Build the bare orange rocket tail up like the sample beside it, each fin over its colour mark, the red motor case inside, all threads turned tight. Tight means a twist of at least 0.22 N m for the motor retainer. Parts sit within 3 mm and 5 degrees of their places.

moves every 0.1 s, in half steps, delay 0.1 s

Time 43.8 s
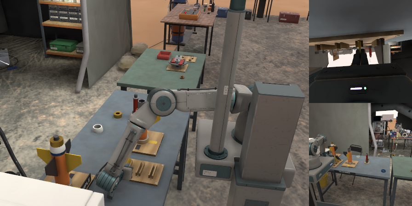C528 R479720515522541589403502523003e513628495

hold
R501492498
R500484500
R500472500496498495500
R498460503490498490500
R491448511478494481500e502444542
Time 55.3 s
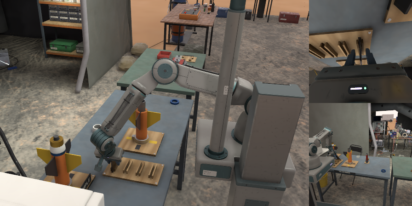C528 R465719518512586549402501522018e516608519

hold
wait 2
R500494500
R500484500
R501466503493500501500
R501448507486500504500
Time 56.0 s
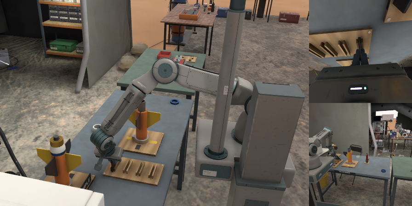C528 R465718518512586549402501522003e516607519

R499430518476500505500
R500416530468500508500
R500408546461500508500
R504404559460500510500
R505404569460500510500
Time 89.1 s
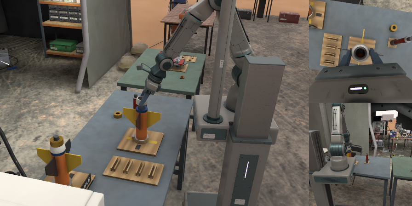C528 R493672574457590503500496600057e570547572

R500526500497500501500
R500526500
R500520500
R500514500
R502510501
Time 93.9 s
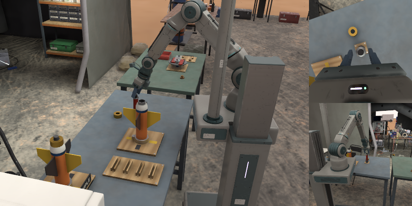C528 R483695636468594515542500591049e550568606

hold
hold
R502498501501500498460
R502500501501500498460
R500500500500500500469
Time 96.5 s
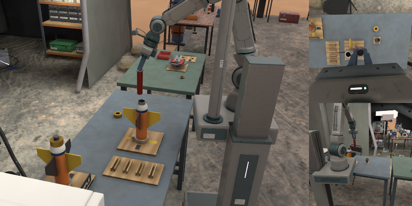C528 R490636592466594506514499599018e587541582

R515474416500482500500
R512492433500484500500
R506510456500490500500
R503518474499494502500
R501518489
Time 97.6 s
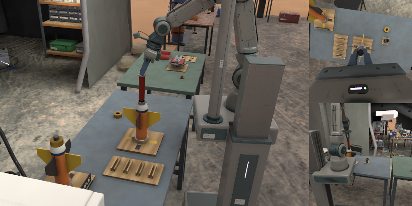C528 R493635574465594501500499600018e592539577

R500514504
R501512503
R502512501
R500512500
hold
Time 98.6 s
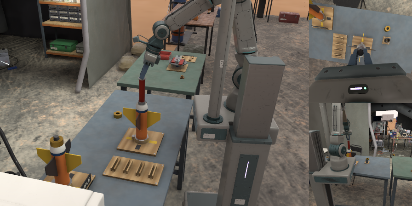C528 R493640574466594501500499600018e589540578

R502560501
R500578500
R500588500
R500584500
R500570500
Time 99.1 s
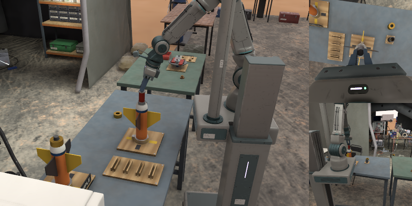C528 R493658574466594500500500600018e580543581

R503550499
R503534499
R503518499
R500508500
hold
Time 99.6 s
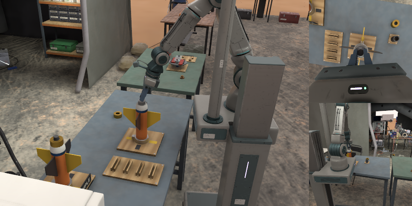C528 R493668574466594500500499600018e571547581

hold
R500504500500500500532
hold
hold
R500500500
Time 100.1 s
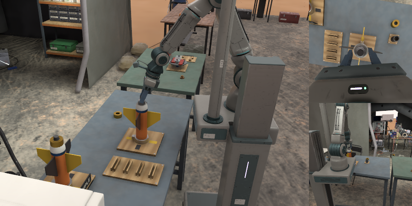C528 R493669574466594501500499600050e571547580

hold
hold
hold
R500490500
R499480502
R489466508499498497500
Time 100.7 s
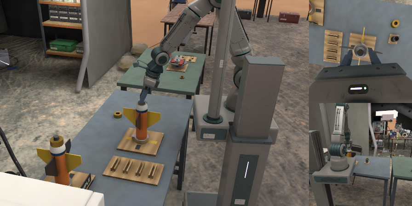C528 R493668574466594501500499600050e571547581

R475462516500494496506
R454470534502490492500
R440490547504488489508
R429518561505486487500
R426542571503484486505
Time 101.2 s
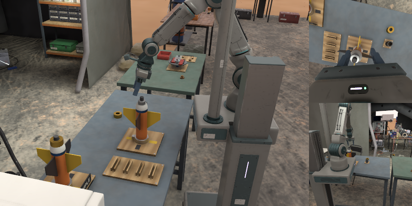C528 R483662582472596500493498600063e569549587

R430558580503484486500
R435566583504486489505
R444572583504488489500
R450576585503488490504
R458578587501488489500
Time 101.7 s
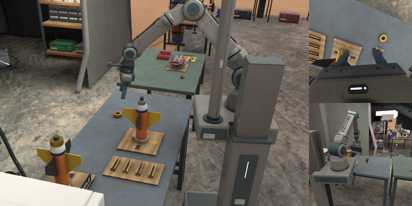C528 R466678602484599500480497598077e549567601

R465580588501488489500
R470582586501486489500
R476586585503486490500
R484588583503486490500
R489588577501488489500
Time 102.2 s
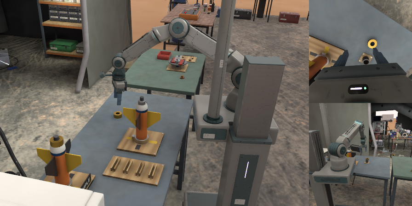C528 R458699624494600500468498595077e537591614

R495584566500490491500
R498576554501492494500
R499554534502494497500
R499534518
R501516507
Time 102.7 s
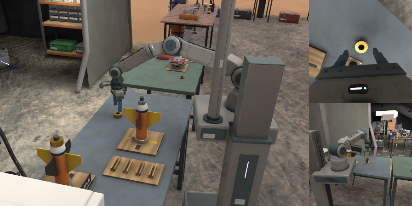C528 R456717637501600500460500592077e531614619

hold
hold
hold
R500506500
R500514500
R499528497498500499500
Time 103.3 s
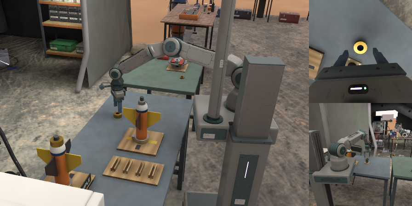C528 R457719638500600500460500592077e531617620

R499534497
R501538498
R499534502
R500524500
R500512500
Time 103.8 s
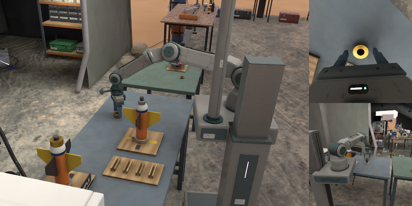C528 R457727638501600499460501592077e530624619

hold
hold
R500500500
hold
R500500500500500500460
R500500500500500500460
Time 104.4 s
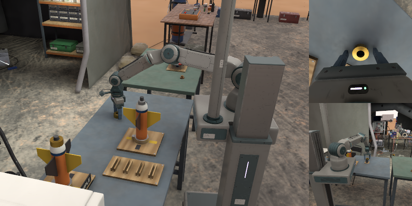C528 R456729638501600499461501592056e529625619

R501500498500500500460
R501500498500500500490
R500500500500500500490
R500500500500500500490
hold
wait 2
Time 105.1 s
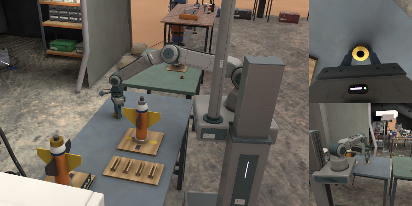C528 R456729638501600499461501592049e529625619

hold
R502494501500498500500
R503486499500494500500
R502468497500484500500
R504454493500474500500
R508438486500458500500
R514428478500446500500
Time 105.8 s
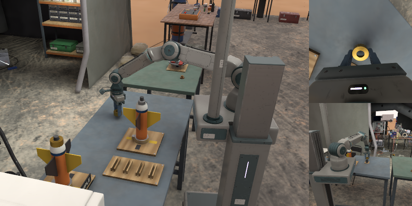C528 R457724637501600500451501587049e530620620

R519420465500438500500
R526416457500436500500
R532414447500436500500
R536412440500436500500
R540412433501436498500
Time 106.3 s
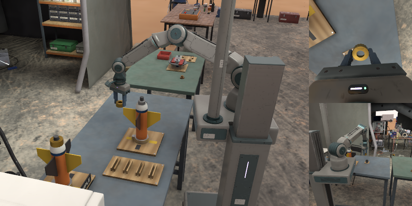C528 R462704628500600500414500551049e537599621

R541412427501434498500
R543414423499434497500
R547416421498436499500
R548418419498436499500
R548422419500436500500
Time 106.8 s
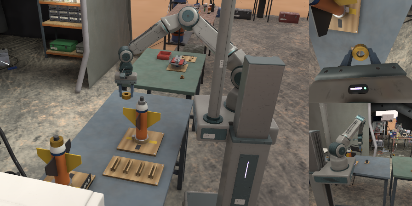C528 R473682610501600500400501495049e548578617

R545428420500436500500
R544434421499436497500
R541440427499434497500
R539448430498434499500
R535458437500436500500
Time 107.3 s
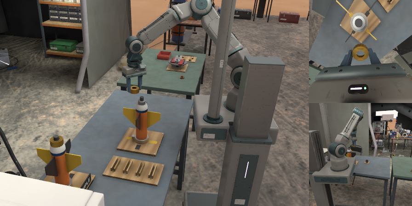C528 R484664590501600501419501441049e559564613

R533468445500436500500
R525480455499436497500
R520490463498438499500
R515504474498444499500
R511514484500452500500
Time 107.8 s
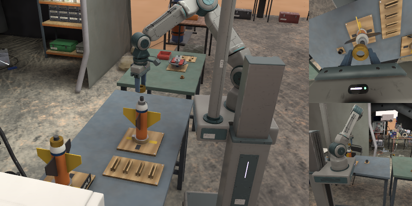C528 R492656576500600501469501405049e563561613

R506520490500468500500
R503520495500480500500
R501516498
R500510500
R500506500
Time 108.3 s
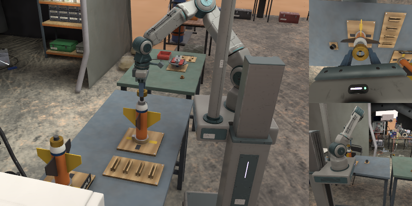C528 R494660574501600501490501400049e561563614

hold
hold
hold
R500506500504500500500
R499514502507500499500
R500522500510500499500
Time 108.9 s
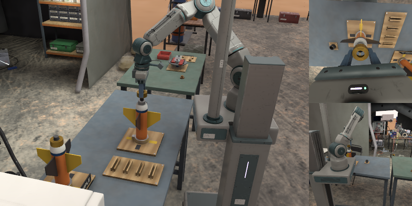C528 R494662574501600501490501401049e561564614

R500526500507500499500
R501522498504500500500
R500516500
R501510498
R501506498
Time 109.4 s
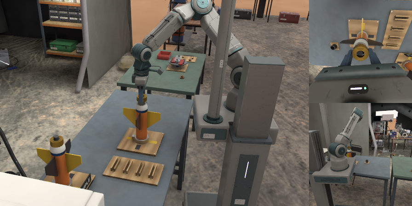C528 R493667574501600507490507401049e557565612

R502504501
R502502505
R501502507
R501502507497500501500
R501504503495500502500
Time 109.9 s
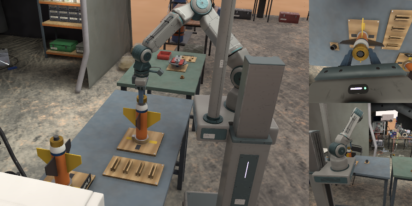C528 R493668574501600506490506401049e557566612

R502508501493500501500
R500506500496500500500
hold
hold
R501502498
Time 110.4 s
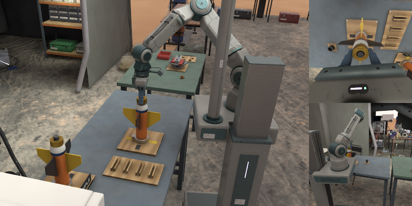C528 R493670574501600502490502401049e557567615

R501504498497500501500
R501506498
R500506500
hold
hold
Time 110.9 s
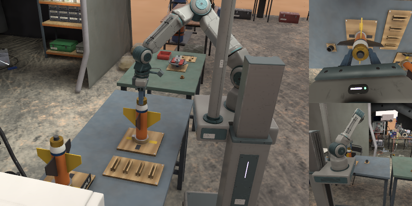C528 R493671574500600501490501401049e557567615

R500500500500526500500
R500500500500554500500
R500498500500584500500
R501500498500604500500
R501500498500616500500
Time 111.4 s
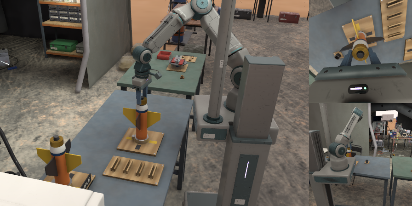C528 R493671574501600501449501414049e557565612

R501500498500618500500
R500500500500618500500
R500500500500618500500
R500500500500618500500
R500500500500618500500
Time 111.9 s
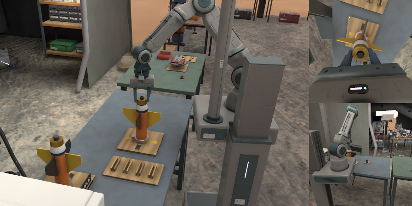C528 R493671574501600500401501510049e558559599

R500500500499618502500
R500500500499618502500
R500500500500618500500
R500500500500618500500
R500500500500618500500
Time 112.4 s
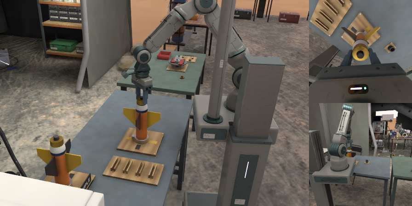C528 R493671574501600500450501586049e559556591

R500500500500618500500
R500500500500618500500
R500500500500618500500
R500500500500618500500
R500500500500618500500
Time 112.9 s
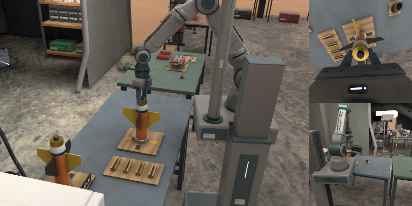C528 R493671574501600500549500587049e559554582

R500500500500618500500
R500500500500618500500
R503502499500618500500
R503502499500618500500
R501502498500618500500
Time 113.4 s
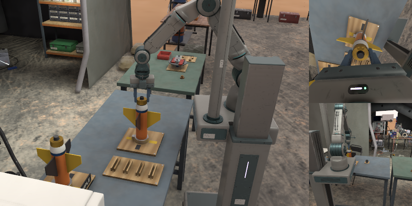C528 R494671575501600500600499501049e559553574

R501502498500618500500
R501502498500618500500
R501502498500616500500
R501500498500598500500
R501500498500574500500
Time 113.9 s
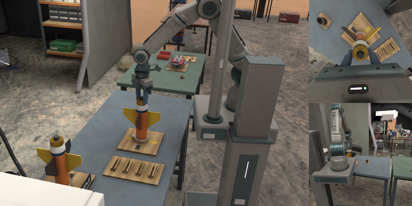C528 R494671575501600501547500412049e559554564

R501500498500542500500
hold
hold
hold
R500500500500500500515
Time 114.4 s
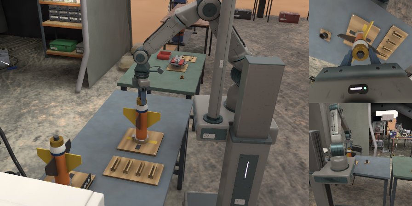C528 R494671575501600501529501404049e559554563

hold
hold
R502500501
hold
hold
R500500500
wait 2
R500500500500474500500
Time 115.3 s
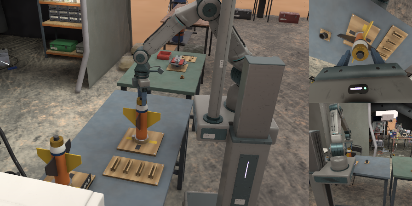C528 R494671574501600501529501404064e559554563

R500500500500446500500
R500500500500416500500
R500500500498396499500e500498525
R500500500498384499500
R500500500500382500500
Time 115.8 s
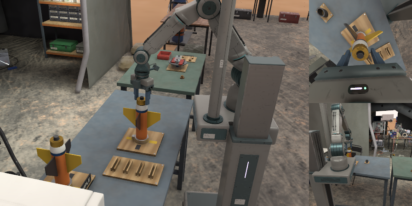C528 R494671574501600500580499440064e559554567

R500500500500382500500
R502498501500382500500
R500498500500382500500
R500500500500382500500
R500500500500382500500
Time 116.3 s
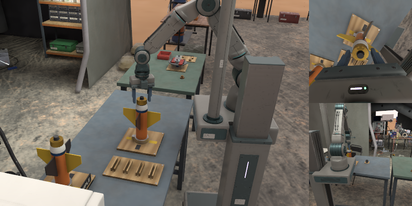C528 R494671574501600501587499549064e559554577

R500500500500382500500
R502500501500382500500
R503500499500382500500
R500500500500384500500
R500500500501384498500
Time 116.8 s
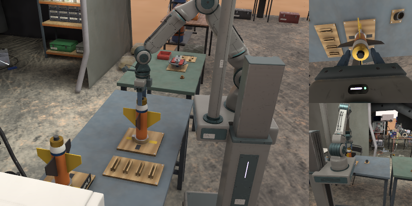C528 R494671574500600500512500599064e559554584

R500500500501382498500
R500500500500382500500
R502500501500382500500
R502500501500382500500
R501500498500382500500
